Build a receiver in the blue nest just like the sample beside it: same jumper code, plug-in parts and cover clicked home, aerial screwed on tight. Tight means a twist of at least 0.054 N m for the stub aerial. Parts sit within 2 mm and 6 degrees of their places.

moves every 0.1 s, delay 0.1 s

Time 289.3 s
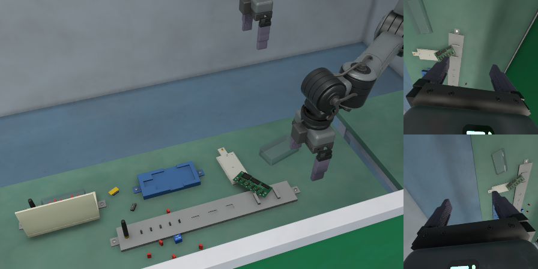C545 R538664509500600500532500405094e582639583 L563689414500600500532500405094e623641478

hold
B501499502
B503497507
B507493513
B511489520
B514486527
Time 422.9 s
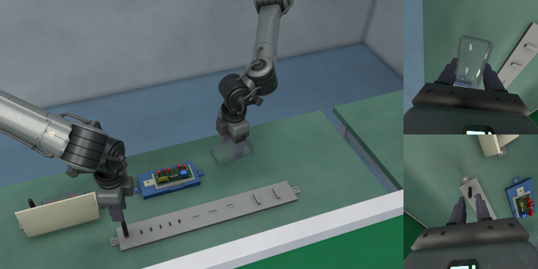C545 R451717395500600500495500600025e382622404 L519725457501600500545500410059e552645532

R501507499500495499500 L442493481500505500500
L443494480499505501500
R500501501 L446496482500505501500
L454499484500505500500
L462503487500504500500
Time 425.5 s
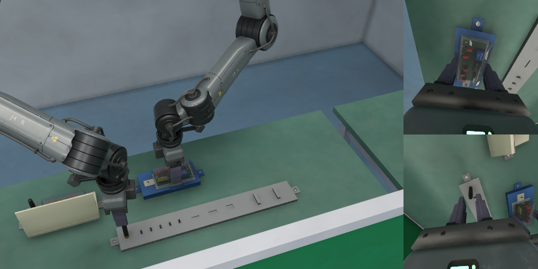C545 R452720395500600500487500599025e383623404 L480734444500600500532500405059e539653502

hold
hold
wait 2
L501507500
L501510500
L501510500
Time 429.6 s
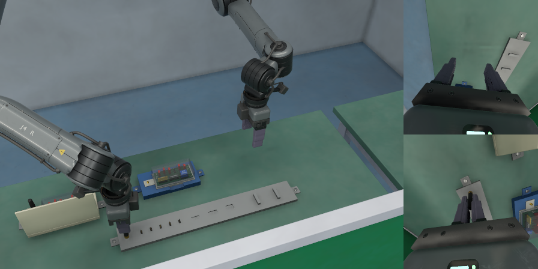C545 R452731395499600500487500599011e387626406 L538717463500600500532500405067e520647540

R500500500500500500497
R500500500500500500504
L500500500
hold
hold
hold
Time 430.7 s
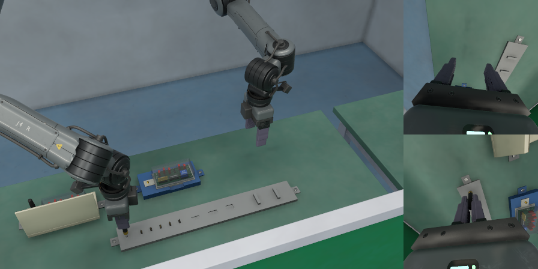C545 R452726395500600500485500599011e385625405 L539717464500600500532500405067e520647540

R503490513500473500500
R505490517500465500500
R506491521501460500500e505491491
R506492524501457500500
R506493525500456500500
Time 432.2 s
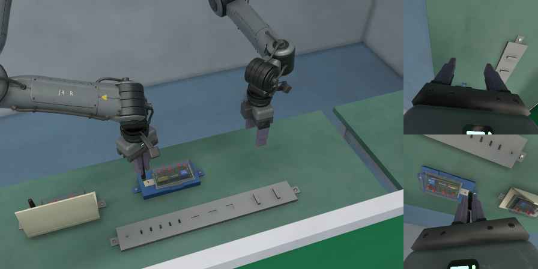C545 R461716432500600500438501422011e401617396 L539717464501600500532500405067e519648540

R503504514500467500500
R502506510500476500500
R501508505500486500500
R501509502500494500500
R500508501500498500500
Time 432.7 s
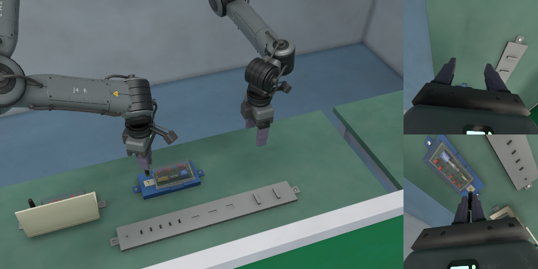C545 R462720437500600500480500402011e408617396 L539717464501600500532500405067e519648540

R500505500
R500503500
hold
R500500500
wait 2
R499505500
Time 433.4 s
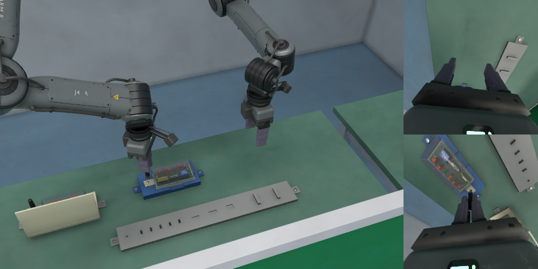C545 R462722438500600500480500402011e409618396 L539717464500600500532500405067e519648540

R498510500
R498512500
R499511500
R500508500
R500504500
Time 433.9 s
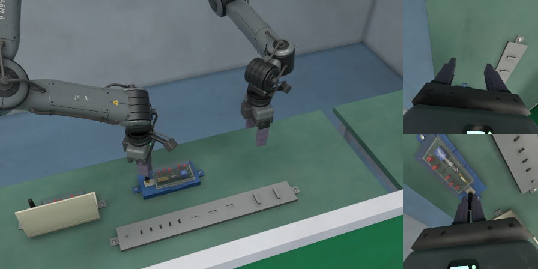C545 R462727438500600500480500402011e408620398 L539717464500600500532500405067e519648540

R500502500
hold
hold
R500501500500524500500
R500501500500548500500e485514512
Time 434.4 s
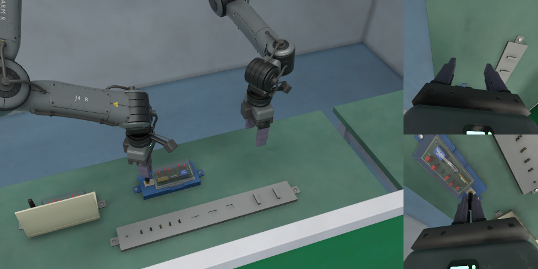C545 R462728438500600500480500402011e408620398 L539717464500600500532500405067e519647540

R500502500500556500500
R500502500500557500500
R500502500500557500500
R500502500500557500500
R500502500500557500500
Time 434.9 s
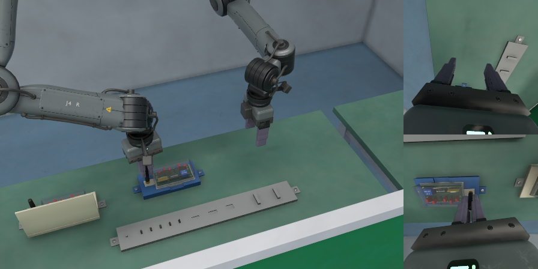C545 R462728438500600500407500463011e399629406 L539717464500600500532500405067e520647540

R500502500500557500500
R500502500500557500500e487513519
R500501500500557500500
R500501500500557500500
R500501500500557499500
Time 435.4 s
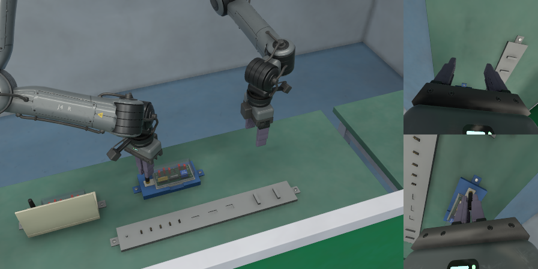C545 R462728438500600500423500564011e392637417 L539717464500600500532500405067e520647540

R500501500500557499500
R500501500500557500500
R500501500501557500500e494512528
R500501500500557499500
R501501500500557500500
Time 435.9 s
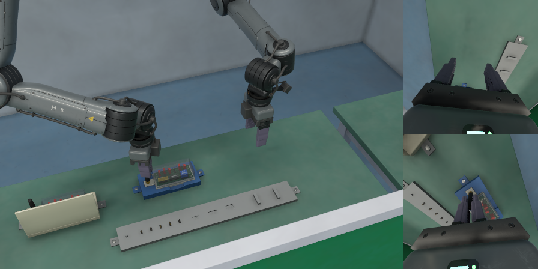C545 R462728438500600500520500598011e387645432 L539717464500600500532500405067e520647540

R501501500500557500500
R501501500500557499500
R500501500500557499500e496507536
R500501500500558500500
R500501500500558500500
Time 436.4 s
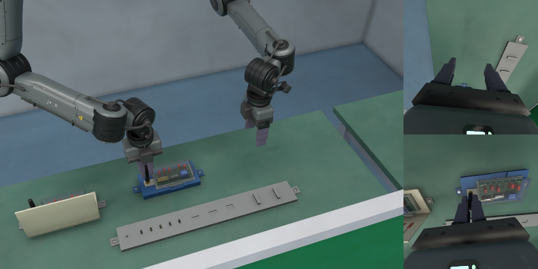C545 R462728438500600500592500539011e384650452 L539717464500600500532500405067e520647540

R500501500500557500500
R500501500500557499500e498500525
R500501500500557499500
R500501500500557500500
R500501500500556500500
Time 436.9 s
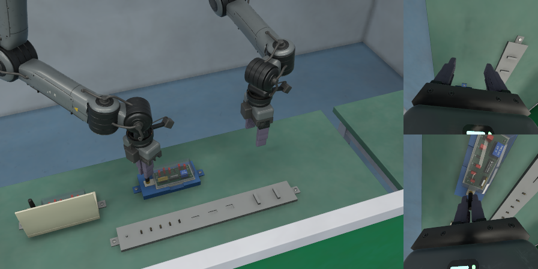C545 R462728438500600500570500429011e382651468 L539717464500600500532500405067e519648540

R500501500500555499500
R500501500500554499500e505498520
R501501499500554500500e511499522
R501501499500554500500e518501520
R500501499500554500500e525502520
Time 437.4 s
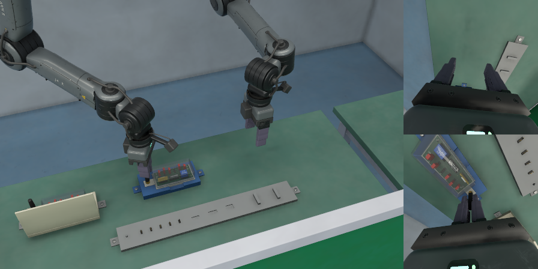C545 R462728438500600500474500403011e385651479 L539717464500600500532500405067e520647540

R500501499500555500500e536502524
R501501499500556500500e550499530
R500501500500540500500e542497525
R500501500499517500500
hold
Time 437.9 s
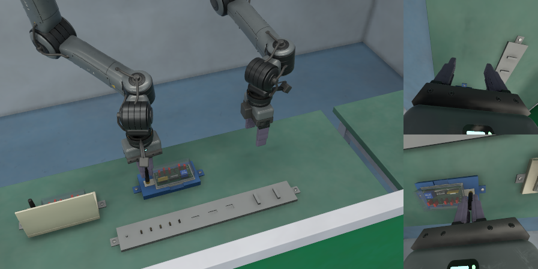C545 R462728438500600500406500465011e403650492 L540717464501600500532500405067e520647540

hold
R500500500500500501510
hold
hold
hold
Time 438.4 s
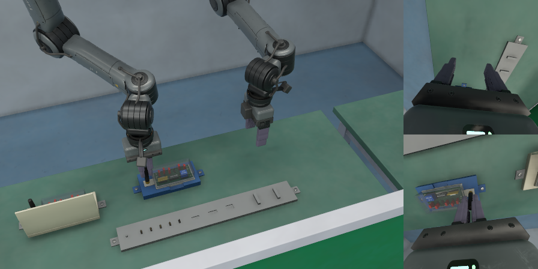C545 R462728438500600500405500468011e404651492 L539717464500600500532500405067e519647540

hold
hold
hold
R500500500500485500500e501499501
R500500499500461500500
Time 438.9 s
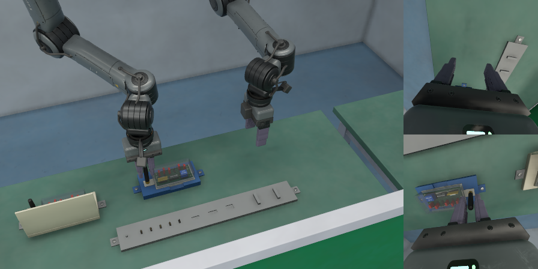C545 R462728438500600500405500468021e404651492 L539717464500600500532500405067e519647540

R501500499500447500500
R499500499500444500500
R500500499501443500500
R501500500501443500500
R501499500500444499500
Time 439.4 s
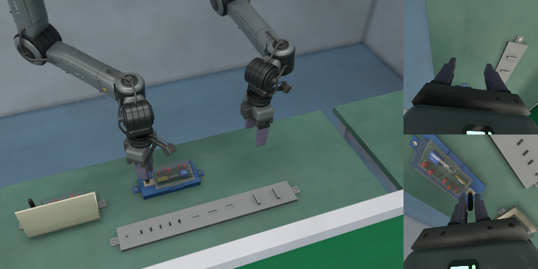C545 R462728437499600500480500402021e394651485 L539717464500600500532500405067e520647540

R500499500500444499500
R500500500501444500500
R501500500501443500500
R501500500500443499500
R500500501500444499500
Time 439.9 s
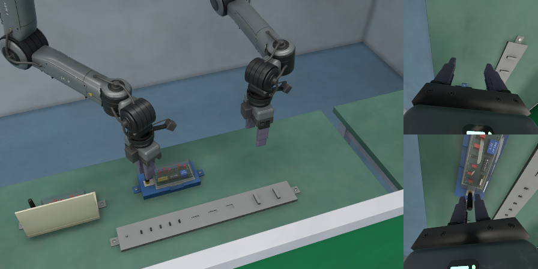C545 R462728437500600500578500437021e386651480 L540717464500600500532500405067e520647540

R500500500500444500500e494500489
R501500500500443500500
R500500500501443500500
R500500501501443500500
R500500501500444500500e501502482
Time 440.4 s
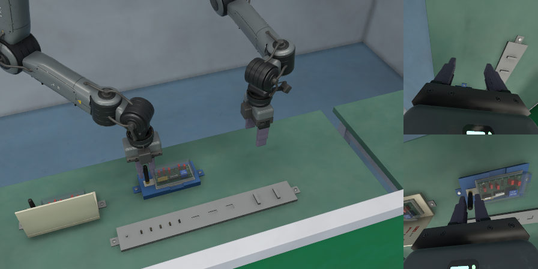C545 R462728438500600500592500540021e383651475 L539717464500600500532500405067e520647540

R500500500500444500500
R500500499500444500500
R501500501501443500500
R500500501501443501500
R500500501500444500500
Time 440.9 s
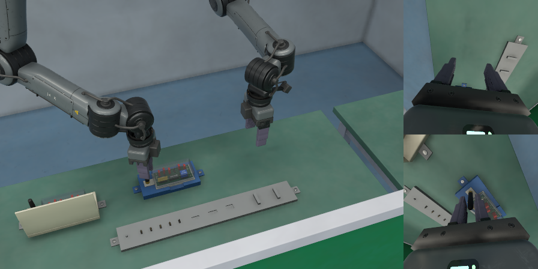C545 R462728438500600500507500600021e383651463 L539717464501600500532500405067e519647540

R500500500500444500500
R499500500500443500500
R501500500501444500500
R499500500501444501500
R500500500500444500500
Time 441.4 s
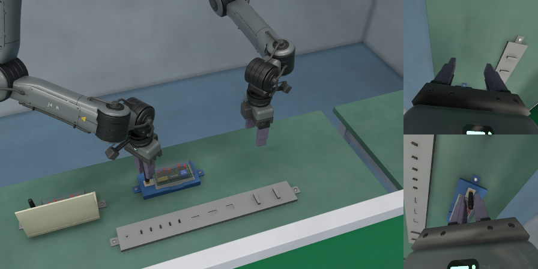C545 R462728438500600500421500561021e384649444 L539717464501600500532500405067e519647540

R499501500500443500500
R499500500500443500500
R500500499501444500487
R500500499501459500500
R500500500500482500500
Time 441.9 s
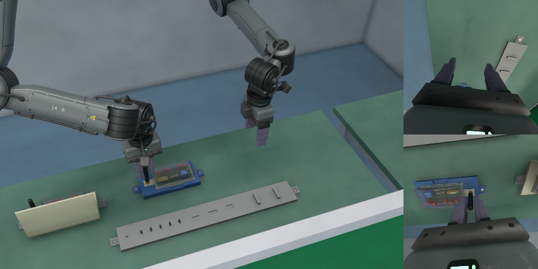C545 R461728437500600500412500452021e388642425 L539717464501600500532500405067e519647540

R500500501500496500500
R500500501
hold
R500500500500500500497
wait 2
R500500500500525500500
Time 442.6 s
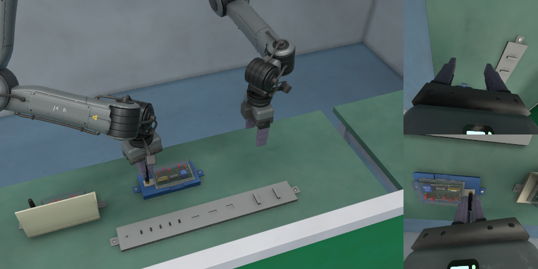C545 R462728438500600500417500444011e389641423 L539717464500600500532500405067e519647540

R500501501500549500500
R500501501500556500500
R500501501500557500500
R500501501500557500500
R501501501500557500500
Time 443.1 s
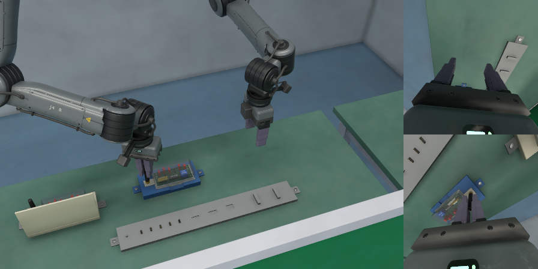C545 R462728438500600500405500531011e386646434 L539717464500600500532500405067e519647540

R501501501500557500500e496510541
R501501501500557500500
R501501501500557500500
R502501501500558500500
R502501501500558500500
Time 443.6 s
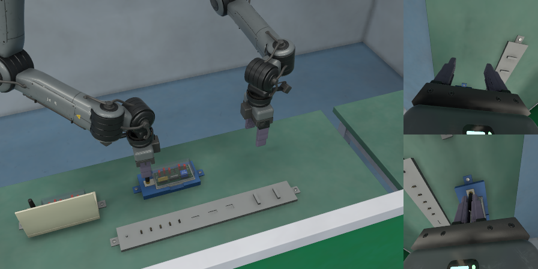C545 R462728438500600500473500596011e384651455 L539717464500600500532500405067e520647540

R502501500500557500500
R502501500500557500500
R502501500500557499500
R502501499500557499500
R501501499500558500500
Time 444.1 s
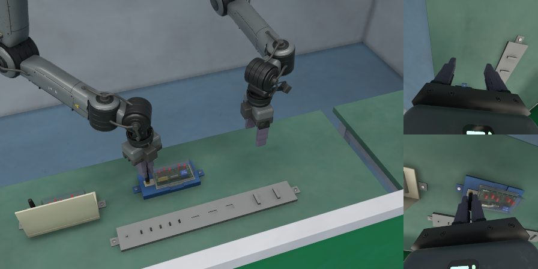C545 R462728438500600500573500569011e383651471 L539717464500600500532500405067e520647540

R501501499500557500500
R501501499500557500500
R500501498500557500500
R500501498500558500500
R500501499499558500500
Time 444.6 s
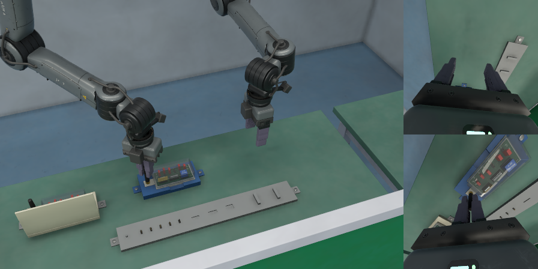C545 R462728438500600500590500457011e384651479 L540717464500600500532500405067e520647540

R500501499499557500500e507501507
R500501499500557500500
R500501499500558500500
R499501499500557500500e515501511
R499501500500557500500
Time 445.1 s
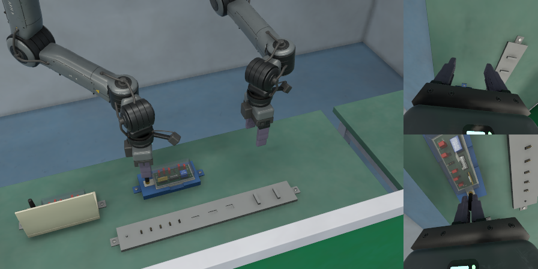C545 R462728438500600500503500400011e390651483 L540717464501600500532500405067e520647540

R499501500500557500500
R499501500500557500500
R500501500500558500500e531496520
R500501501500553500500
R500501501500533500500
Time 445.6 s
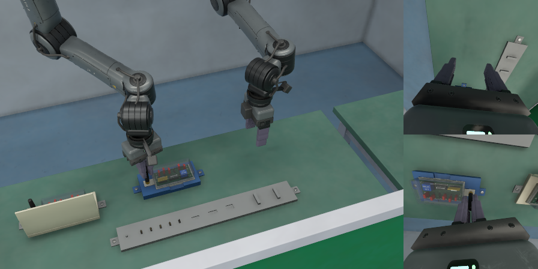C545 R462728437500600500413500450011e402651491 L539717464501600500532500405067e520647540

hold
hold
R500501501500500500510
hold
hold
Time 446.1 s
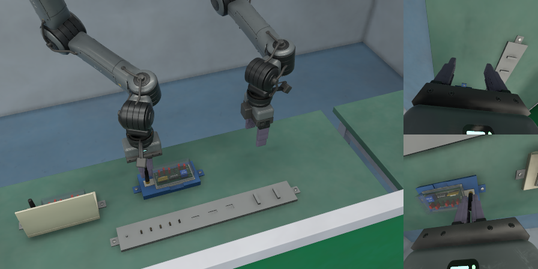C545 R462728438500600500405500469011e408649495 L539717464500600500532500405067e520647540

hold
hold
hold
R500500499500495500500
R500500499500475500500e481504489
